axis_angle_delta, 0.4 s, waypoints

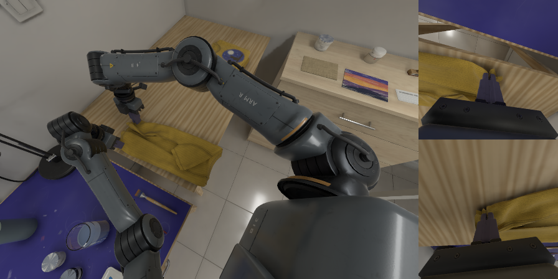R 670 -156 40, -1 21 -98, -97 -25 -4, 2. L 640 -29 40, 8 -15 -99, 97 25 4, 3. Base. Head -56 65. Camera 194 -50 583, 24 -35 -90, -83 -56 0

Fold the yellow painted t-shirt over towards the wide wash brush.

right position: -0.9 -0.3 1.7; rotation: 0.17 -0.98 -0.06 1.0; gripper: 0.3
left position: -1.1 -0.2 1.7; rotation: 0.12 -0.90 -0.41 1.2; gripper: 0.3
